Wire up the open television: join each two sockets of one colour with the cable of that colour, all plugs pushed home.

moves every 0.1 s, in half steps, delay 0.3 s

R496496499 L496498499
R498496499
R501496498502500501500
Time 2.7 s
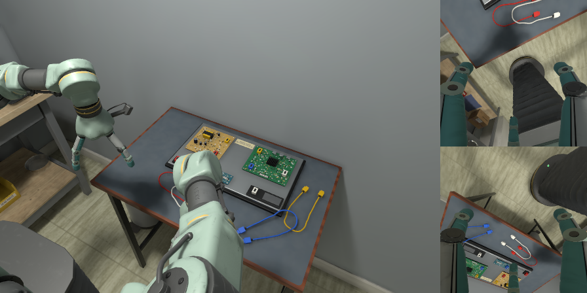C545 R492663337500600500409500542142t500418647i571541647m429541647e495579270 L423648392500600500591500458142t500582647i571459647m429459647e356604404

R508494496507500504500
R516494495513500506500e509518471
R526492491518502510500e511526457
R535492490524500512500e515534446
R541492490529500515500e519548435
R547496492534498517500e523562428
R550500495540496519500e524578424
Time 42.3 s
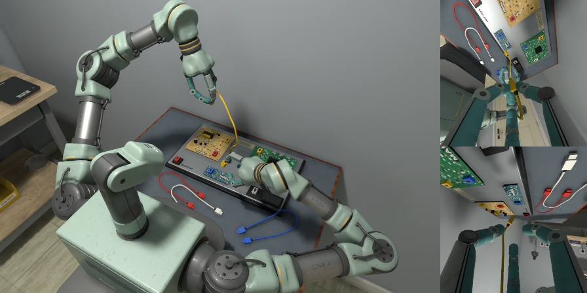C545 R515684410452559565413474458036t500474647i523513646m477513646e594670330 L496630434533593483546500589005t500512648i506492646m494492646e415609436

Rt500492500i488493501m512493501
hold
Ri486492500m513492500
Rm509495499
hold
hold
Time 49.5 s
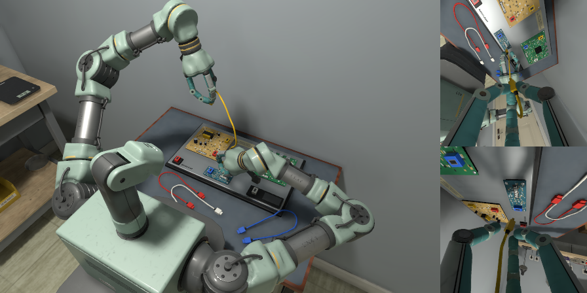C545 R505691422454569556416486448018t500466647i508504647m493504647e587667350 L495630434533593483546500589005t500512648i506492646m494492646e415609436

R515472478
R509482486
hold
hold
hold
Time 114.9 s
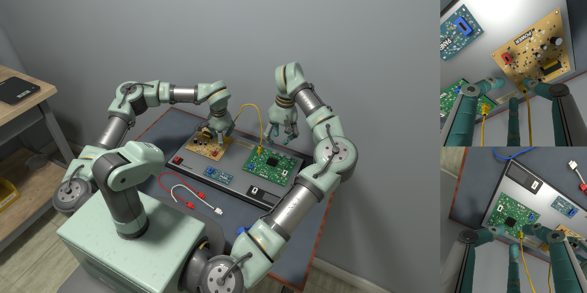C545 R553670432500600500412500548036t500474647i522513647m477513647e569625365 L504696461506599514413498550037t500526647i523487647m477487646e430641447

R499454497 L484354497
R499460497 L486368498
R499466497 L488386498
R499472497 L489414496
R499480497 L492438498
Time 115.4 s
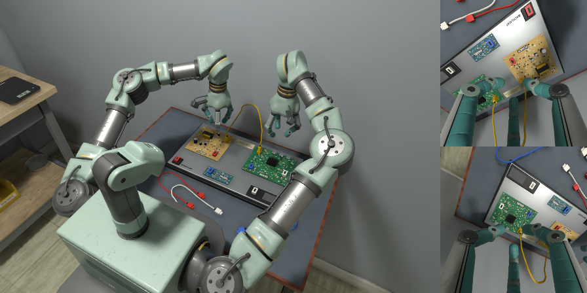C545 R553661432500600500412500548036t500474647i522513647m477513647e565619365 L501673458500600500414499550037t500526647i523487647m477487646e433625441

L494462498
hold
hold
hold
hold
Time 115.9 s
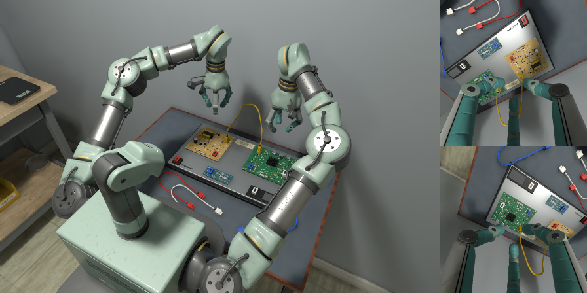C545 R553656432500600500412500548036t500474647i522513647m477513647e563616365 L499656458500600500414500550037t500526647i523487647m477487646e435615435

R497496497 L497496497
R497486497e494490506 L497488497e506492500
R497470497e494474506 L497472497e506476500
R499450497e494456506 L497452497e507458498
R497436497e491444508 L497436497e509444497
R497432497e491440508 L497432497e510440495
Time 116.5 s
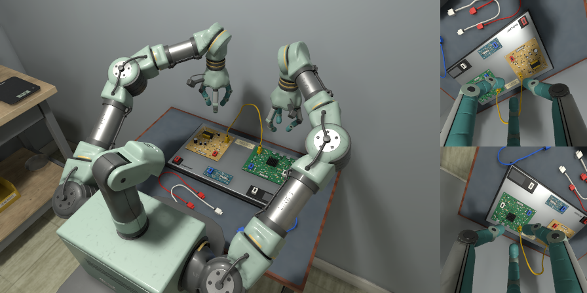C545 R553655432500600500412500548036t500474647i522513647m477513647e563616365 L499655458499600500414499550037t500526647i523487647m477487646e435614435

R497436497e493444508 L499436497e509444499
R499452497e501454509 L499452497e505454504
hold
hold
hold
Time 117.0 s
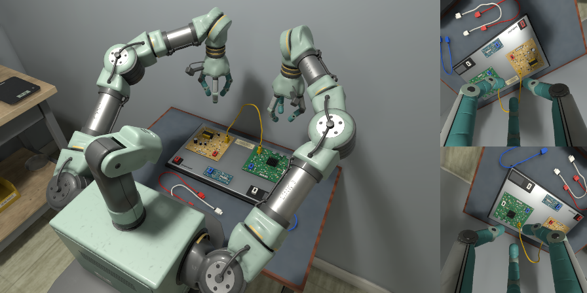C545 R553644432500600500412500548036t500474647i522513647m477513647e562605364 L499643458500600500414499550037t500526647i523487647m477487646e435604434

hold
hold
hold
R497496497
B498498501
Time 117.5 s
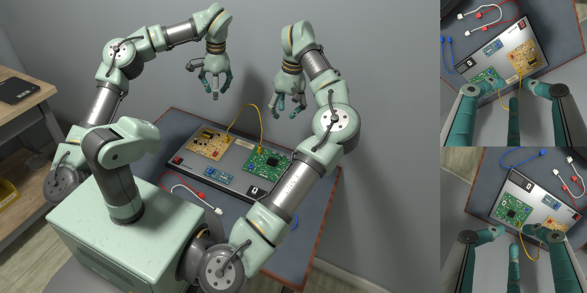C545 R553642432500600500412500548036t500474647i522513647m477513647e563602365 L499642458499600500414499550037t500526647i523487647m477487646e435600435

B490492504
B477483510
B464474516
B457467519
B455465519
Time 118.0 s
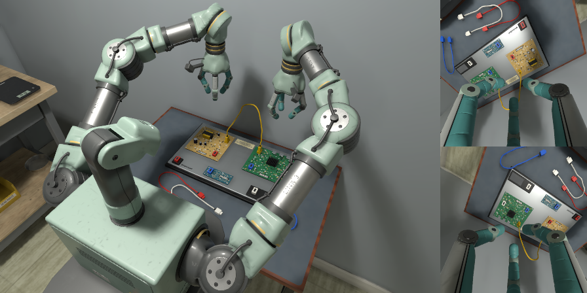C545 R552643432500600499412501547036t500474647i522513647m477513647e563601363 L498642457499600500413500550037t500526647i523487647m477487646e435600433

B458469517
B467476514
B482486509
hold
hold
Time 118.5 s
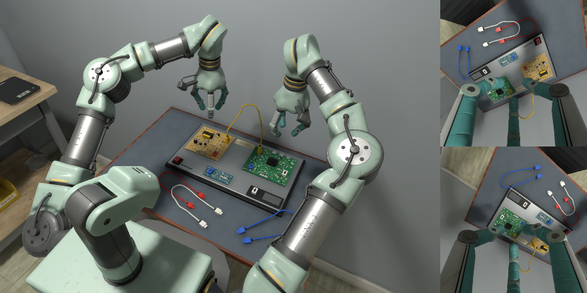C545 R551641408500600501409500542036t500474647i522513647m477513647e565601345 L495640431499600501410499544037t500526647i523487647m477487646e432600407

hold
hold
hold
hold
hold
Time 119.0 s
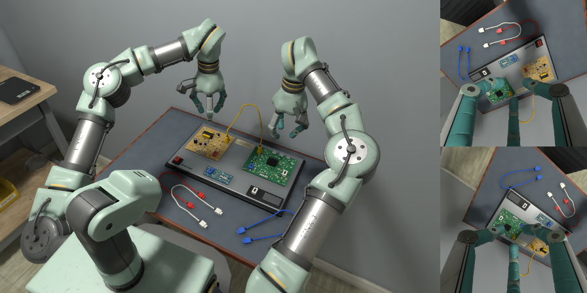C545 R550643410500600499409501541036t500474647i522513647m477513647e564602343 L494642432499600499410500543037t500526647i523487647m477487646e432600402

hold
hold
hold
hold
hold
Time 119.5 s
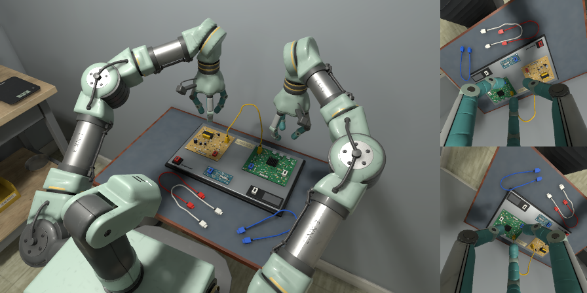C545 R550642408500600500409500541036t500474647i522513647m477513647e565602341 L495641430499600500410499543037t500526647i523487647m477487646e432600401

hold
hold
R494504498500494500500 L494500498501504498500
R487512496500488500500 L488500498499508496500
R478526491500474500500 L478500497501514492500
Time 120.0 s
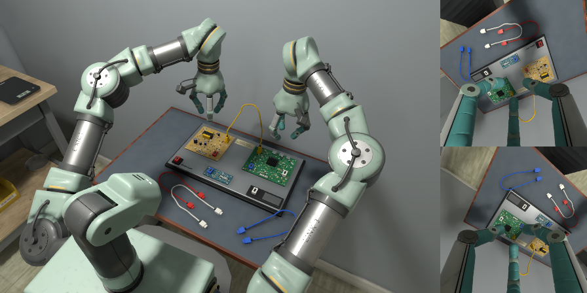C545 R550642408500600500409500541036t500474647i522513647m477513647e565601342 L494641430499600500410499543037t500526647i523487647m477487646e432600402

R466536487500464500500 L468498494501520490500
R455552484500448500500 L456498494501528484500
R445564481500438500500 L447498494502534482500
R440576479500428500500 L441500494503540478500
R435580479500422500500 L439500495505544477500
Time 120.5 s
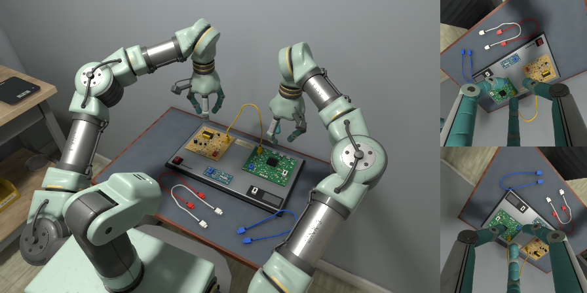C545 R547646407500600500404500528036t500474647i522513647m477513647e566603341 L492641430503600500413503550037t500526647i523487647m477487646e428601403

R433582479499420502500 L437502495505544477500
R432584476499418502500 L437500495508544475500
R432584476499418502500 L435500492508544475500
R432584476500418500500 L435500492510544476500
R432584476500418500500 L435502492512546476500
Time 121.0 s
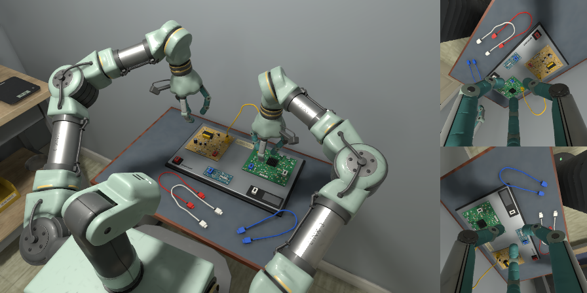C545 R536661404501600500402501481036t500474647i522513647m477513647e570610343 L481642429518598500431512571037t500526647i523487647m477487646e409605407

R432584476500418500500 L437502493512544475500
R434584477499418502500 L437502495514544475500
R436586478499418502500 L437500495516542476500
R440586479499418502500 L437500495518542476500
R444590478500422500500 L437500493518542476500
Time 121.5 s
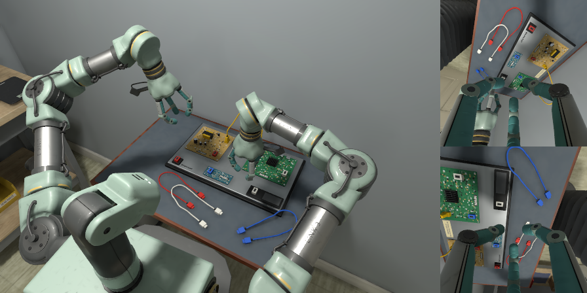C545 R524675400501600500422500437036t500474647i522513647m477513647e570619347 L471642429532595500454516587037t500526647i523487647m477487646e390612407

R454592481500428500500 L439500493521540475500
R463594484502438501500 L444502493520538477500
R476590488499452502500 L449500494519534479500
R486582491501466503500 L458500493516528482500
R494566494499478502500 L468498494512522487500
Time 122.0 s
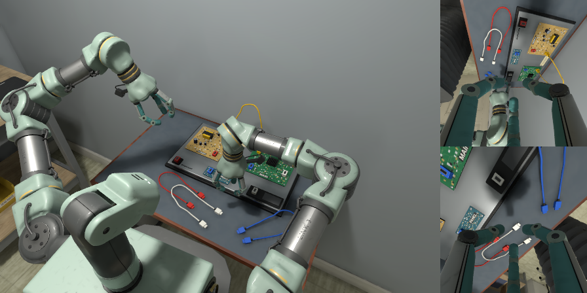C545 R512693397500600500465500406036t500474647i522513647m477513647e567628353 L459643428547588499482511598037t500526647i523487647m477487646e373621404

R497550497 L477498495509514490500
R499530497
L495498496503504497500
hold
hold
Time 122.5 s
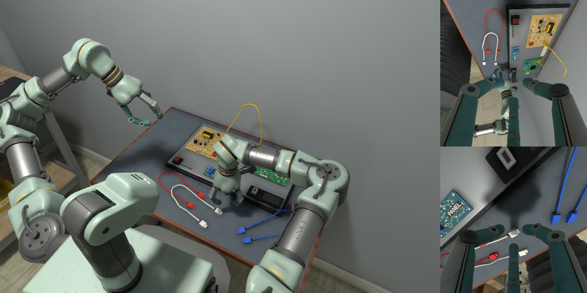C545 R509709396500600499488499401036t500474647i522513647m477513647e566637356 L451643427557582498502501600037t500526647i523487647m477487646e363627399

hold
hold
hold
R503496497
R505496497 L504498495
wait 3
R501498496 L501496496
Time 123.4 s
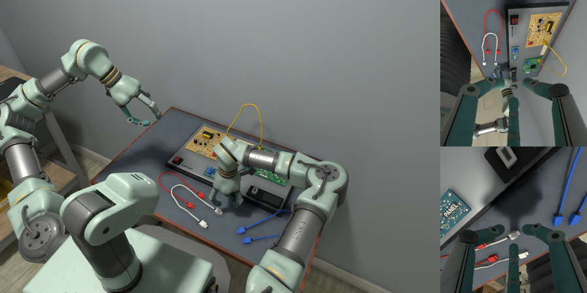C545 R509710396500600499489499401036t500474647i522513647m477513647e566638356 L450643427558582498503500600037t500526647i523487647m477487646e362628399

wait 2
R495504494
R490510491
R480522483
R472532476503502499500
R470542476
R472548476
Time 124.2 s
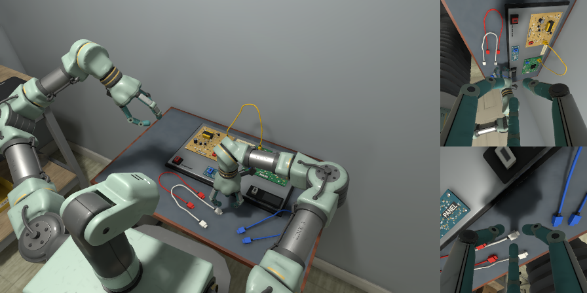C545 R509710396500600499489499401036t500474647i522513647m477513647e566638356 L451643427558582498503500600037t500526647i523487647m477487646e362628399

R482542484
R491534489
R495520494
R499510496
hold
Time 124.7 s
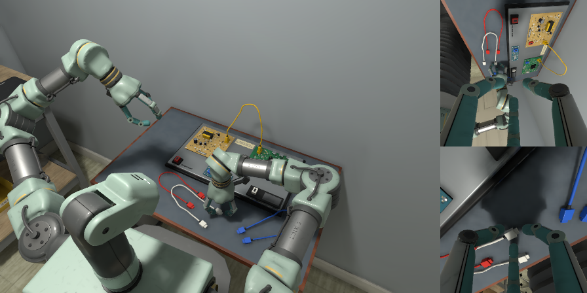C545 R504718392500600500488500401036t500474647i522513647m477513647e564644358 L451643427558582498503500600037t500526647i523487647m477487646e362628399

hold
Rt500504500i496498500m504497500
Rt500505500i495497500m505497500
Rt500505500
Rt500505500i495497500m505497500
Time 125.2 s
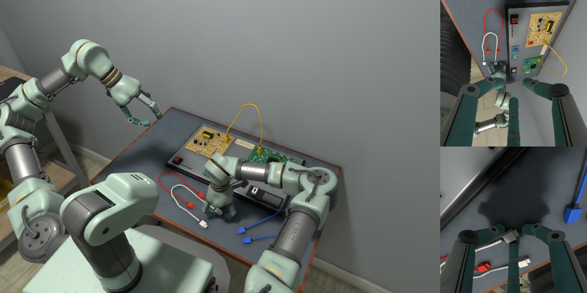C545 R503721391500600500488500401036t500474647i522513647m478513647e563646358 L451643427558582498503500600037t500526647i523487647m477487646e362628399

Rt500505500i495497500m505497500
Rt500505500i495497500m505497500
Rt500505500i495497500m505497500
Rt500499500i495497500m501500500
Rt500503499i497498498m504497498
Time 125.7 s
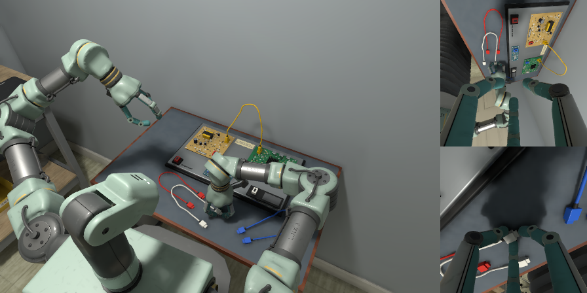C545 R503721391500600500488500401021t500481647i515509647m484509647e563646358 L451643427558582498503500600037t500526647i523487647m477487646e362628399

Rt500507496i492496495m509495495
Rt500511495i489494493m513492493
Rt500511495m514492493
Ri490494494m513491493
hold
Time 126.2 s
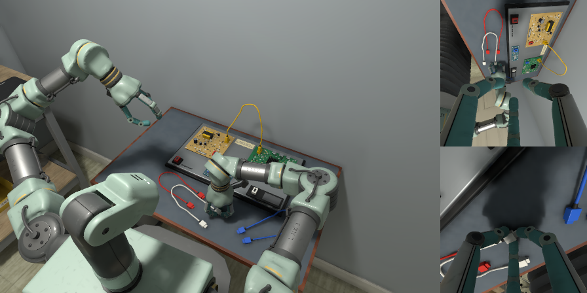C545 R503721391500600500488500401016t500483647i512507646m485509647e563646358 L451643427558582498503500600037t500526647i523487647m477487646e362628399

R501500498i492495496m512490493
Ri493496497
hold
hold
R501490498m511489493
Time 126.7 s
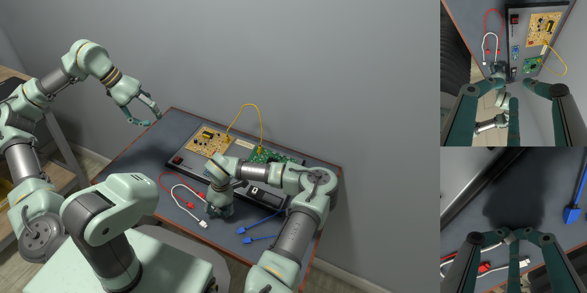C545 R503721391500600500488500401013t500484646i509505644m486509646e563646358 L451643427558582498503500600037t500526647i523487647m477487646e362628399

R501476498
R501452498
R501426498i495497497m511488492
R501396498501500503500
R503374497502498507500
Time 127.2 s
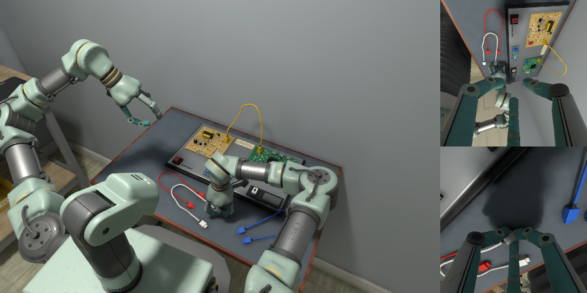C545 R503720391500600500488500401013t500484646i509505645m486509647e563645358 L451643427558582498503500600037t500526647i523487647m477487646e362628399

R505358497505496512500
R505348497508494515500i496498498
R506344495510494520500
R508340496512492523500m510487492
R508340496512492527500
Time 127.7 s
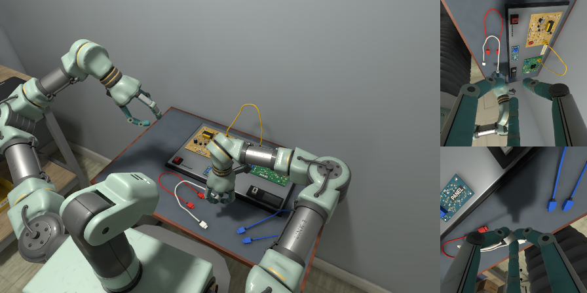C545 R504699392497600502489501401013t500484646i509505645m486509646e565634356 L451643427558582498503500600037t500526647i523487647m477487646e362628399

R508340496512492527500
R508340496512492527500t499510495i497499499
R507340498514492528500 L501498496500502500500
R507342498514490528500 L506498494500508500500
R507342498515490526500 L511498491497516501500
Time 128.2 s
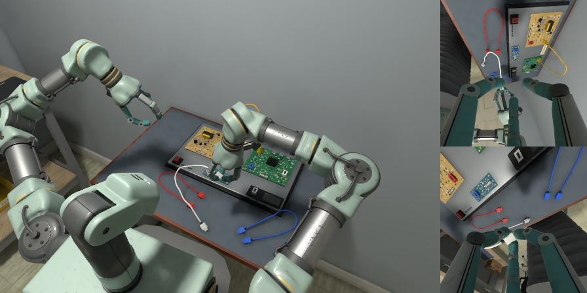C545 R504669392481598509493508401013t500484646i509505645m486508646e572621347 L451643427558582498503500600037t500526647i523487647m477487646e362628399

R509342497517490526500 L523498486497528501500
R511342497517492526500t499511495i498500500 L531498482496540501500
R515344499517492526500 L543498478494556498500
R521346500517492526500 L551498472493568496500
R530348503517492526500 L558500470492578493500
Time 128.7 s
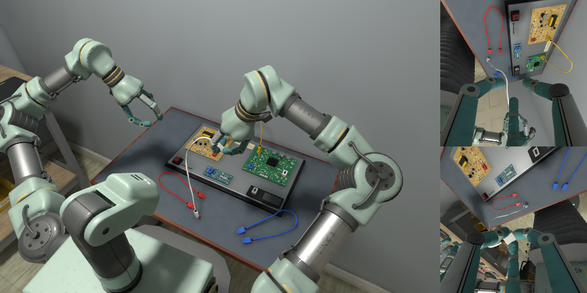C545 R505639392464592516497516401013t500483646i509505645m486508646e575611339 L452643426557582493512501599037t500526647i523487647m477487646e364627400

R540352506517492526500 L561500467491582489500
R549356509517492526500 L563500467490582484500
R556362509517494526500t499511495i500500499 L561498467487578481500
R554380509514494521500 L554498469487570481500
R546398508513496519500 L546498473489558482500
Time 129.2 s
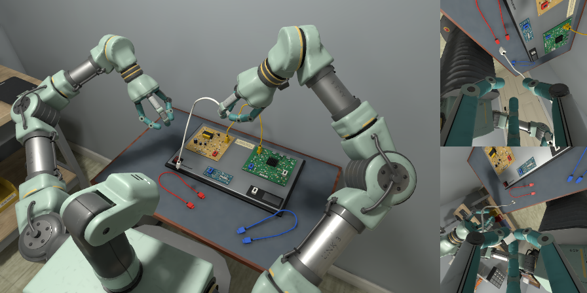C545 R509610394448582523498526404013t500484646i508505645m486508646e574603333 L462644421550579464555504584037t500526647i523487647m477487646e377626407

R534422506510496514500 L534498479490544484500
R524444503507498511500 L524500484493532487500
R513466500505498506500
L506498494
R501492496502500501500
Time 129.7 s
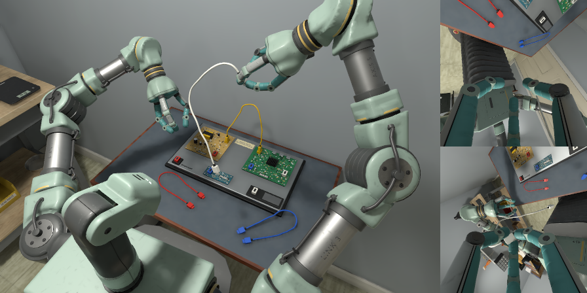C545 R518590396437572528498534406013t500484646i509505644m486508646e570596331 L471643415538570439584502554037t500526647i523487647m477487646e393625412

hold
hold
hold
hold
R499500497
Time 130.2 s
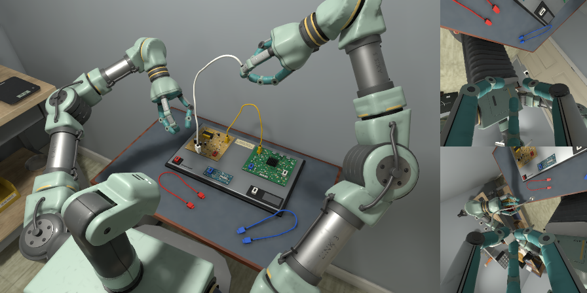C545 R520587396435571529497535407013t500484646i509505644m486508646e569594330 L472643415536568436587500549037t500526647i523487647m477487646e397626413

hold
hold
hold
hold
hold
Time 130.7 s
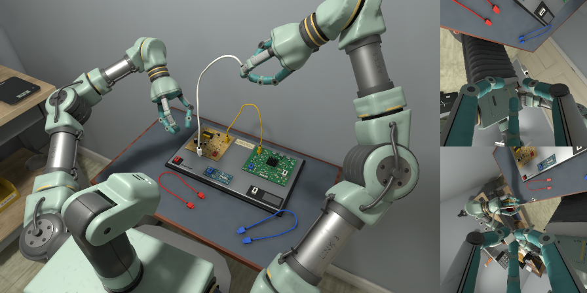C545 R520587397435571529497535407013t500484646i509505644m486508646e569594330 L472643415536568437587500549037t500526647i523487647m477487646e397626413

hold
hold
hold
hold
hold
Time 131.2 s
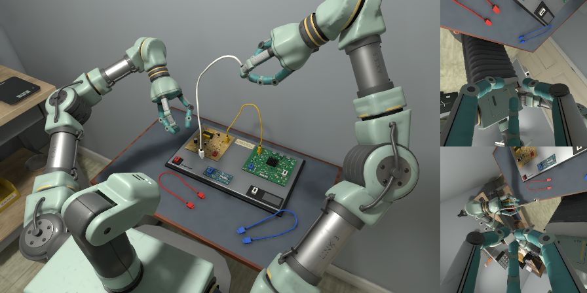C545 R520587397435571529497535407013t500484646i509505644m486508646e569594330 L472643415536568437587500549037t500526647i523487647m477487646e397626413

hold
hold
hold
hold
hold
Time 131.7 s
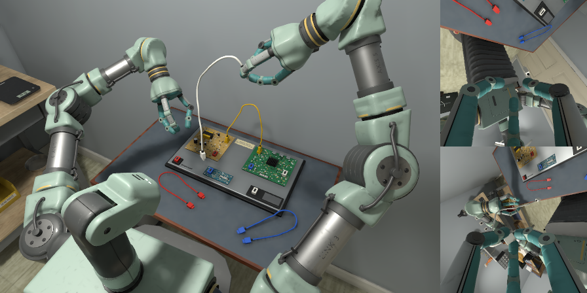C545 R520587397435571529497535407013t500484646i509505644m486508646e569594330 L472643415536568437587500549037t500526647i523487647m477487646e397626413

Lt500507500i494503500m506503500
Li487507501m512507501
Li487507501m513507501
Li488507500m512507500
Rt499511494i498499500m511487492 Lt500501500i493504499
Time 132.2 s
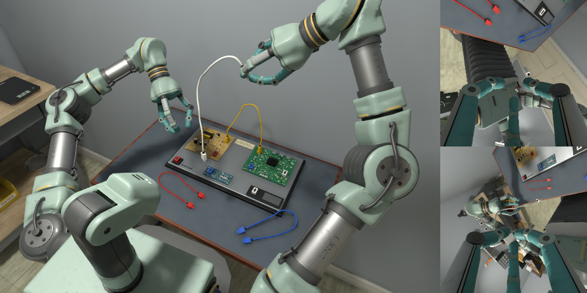C545 R520587397435571529497535407013t500484646i509505644m486508646e569594330 L472643415536568437587500549035t500530647i521488647m479488647e396626413

hold
hold
hold
hold
hold
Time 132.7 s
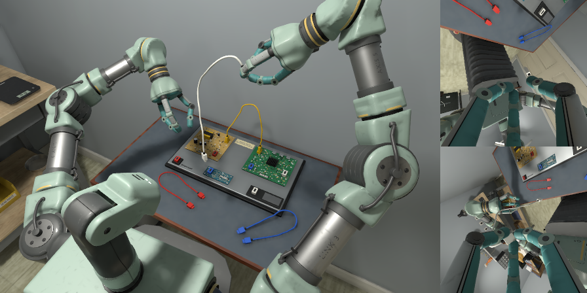C545 R520587397435571529497535407013t500484646i509505645m486508646e569594330 L472643415536568437587500549018t500534647i508495647m493496647e396626413

L499498496
hold
hold
hold
hold
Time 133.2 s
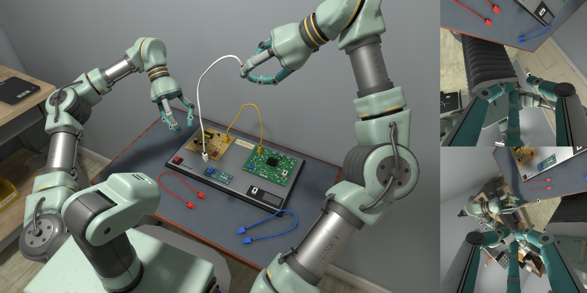C545 R520587397435571529497535407013t500484646i509505645m486508646e569594330 L472643415536568437587500549018t500534647i508496647m493496647e397626413

hold
hold
L505502491
L514504483499502502500
L530508472
L546510460501502504500
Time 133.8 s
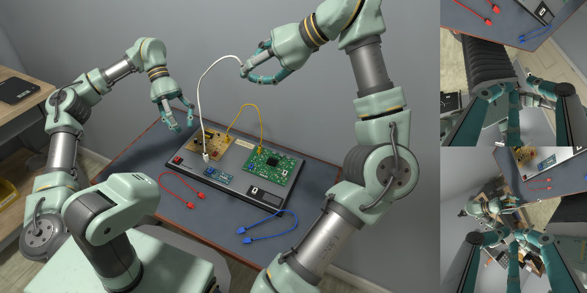C545 R520587397435571529497535407013t500484646i509505645m486508646e569594330 L472643415536568437587500549018t500534647i508496647m493496647e396626413

L558516449501502504500
R499498496 L564520443501502504500
L562522442501504504500
L555524446
L540526452499502502500
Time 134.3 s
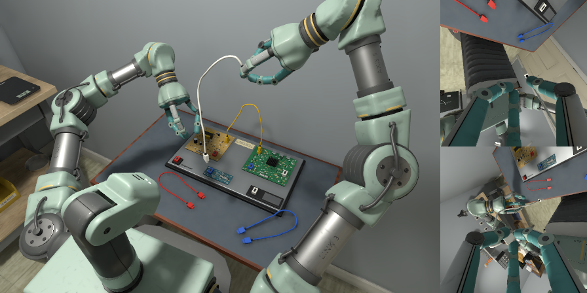C545 R520587397435571529497535407013t500484646i509505645m486508646e569594330 L479646409534569436588502548018t500534647i508496647m493496647e400627414

L528528458
L520528464
L513526471
L509520478
L505514483
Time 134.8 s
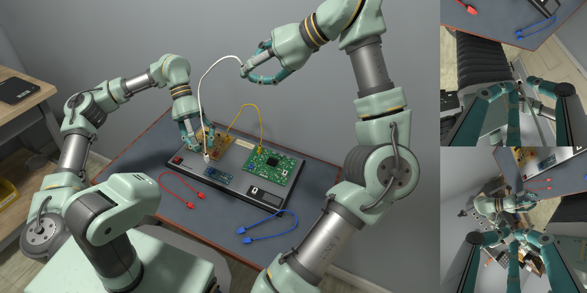C545 R520587396435571529497536407013t500484646i509505645m486508646e569594330 L488651400531570436588504547018t500534647i508496647m493496647e406630415

hold
hold
hold
hold
L501500496
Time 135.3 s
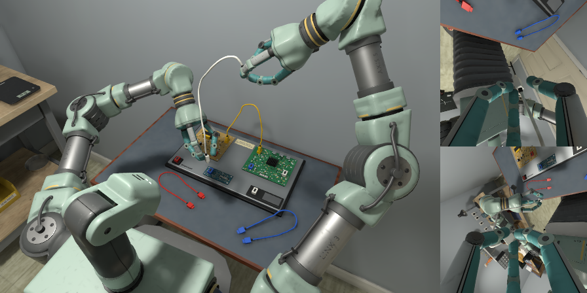C545 R520587396435571529497536407013t500484646i509505645m486508646e569594330 L490655397531570436588504547018t500534647i508496647m493496647e406634416

Rt499511495i499499500 L501500496499500497500
L504502495
L504502495
L502502494499500497500
hold
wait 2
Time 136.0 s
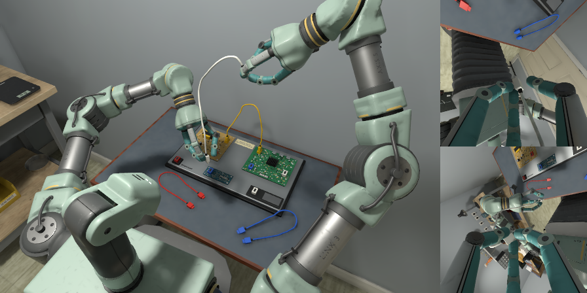C545 R520587396435571529497535407013t500483646i509505645m486508646e569594330 L490655396532569435588503547018t500534647i508496647m493496647e406635416

Lt500490500i496502497m504502497
Lt500478500
Lt500477499
Lt500480497
Lt500473492
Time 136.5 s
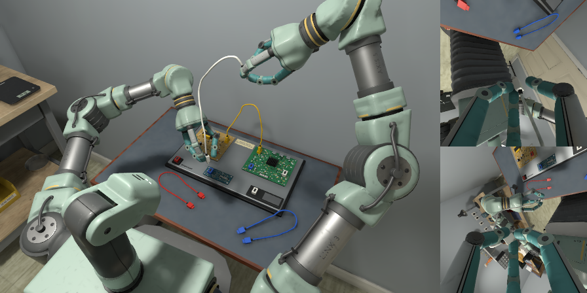C545 R520587396435571529497536407013t500483646i509505645m486508646e569594330 L491656396533568435588503547013t500529647i507496646m493497646e406635416

Lt500471489i494507495m506506495
Lt500469485i492512492m508512492
Lt500464477i489520489m510520489
Lt500463470i487527484m511527484
Lt500463467i487530482m514530481
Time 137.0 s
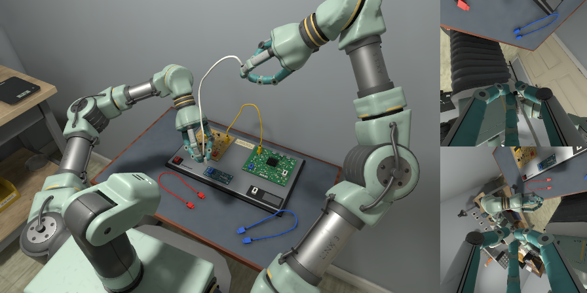C545 R520587396435571529497535407013t500483646i509505645m486508646e569594330 L490656396533568435588503547008t500510649i507489647m494489647e406635416

hold
hold
hold
hold
R499508496 L498490499501498503500
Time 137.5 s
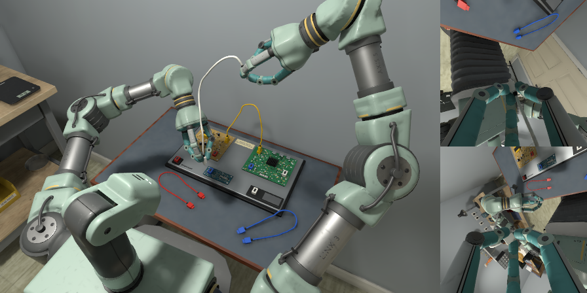C545 R520587396435571529497535407013t500483646i509505645m486508646e569594330 L490656396533568435588503547006t500510648i507490646m494491646e406635416

R499518496501500503500 L495480503503496503500
R502538494 L492462506506492506500
R504556493501500504500 L489446509508486509500
R507578490503500505500 L485426514511480512500
R508596488502500507500 L482412517514476515500
R508610488504500508500 L479400521515474517500
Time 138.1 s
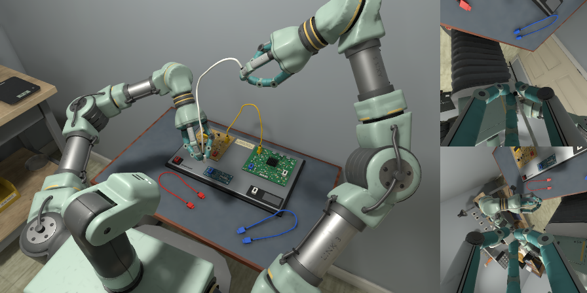C545 R519588396435570529497536407013t500483646i509505645m486508646e571596330 L490654396532569436588503548006t500511648i507491646m494491645e406633416

R506618487504500508500 L479392521517472518500
R501622490504500508500 L483388520517470518500
R496624492504500508500 L488386519517468518500
R486622498503500509500 L495386515516466516500
R479620502503498509500 L505386512516466516500
